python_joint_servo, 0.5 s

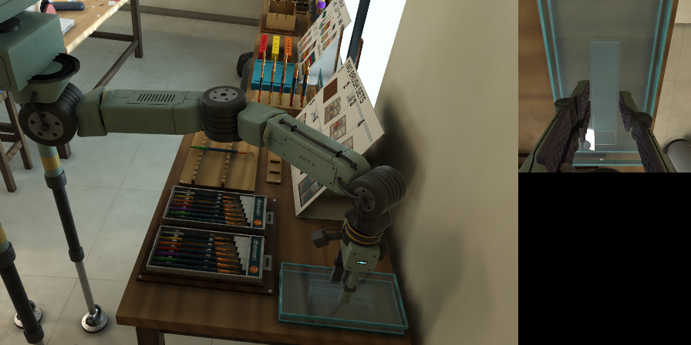R joints -7 96 90 53 -95 -93 -46, 861 -225 854, 0 0 -100, 0 -100 0, 33. Torso joints 618. Base. Camera 661 -756 1517, 1 79 -61, 99 6 10
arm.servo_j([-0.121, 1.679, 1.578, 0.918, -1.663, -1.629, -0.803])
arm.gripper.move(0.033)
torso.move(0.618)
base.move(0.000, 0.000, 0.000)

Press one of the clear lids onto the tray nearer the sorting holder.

arm.servo_j([-0.355, 1.732, 1.541, 1.339, -1.722, -1.636, -0.994])
arm.gripper.move(0.001)
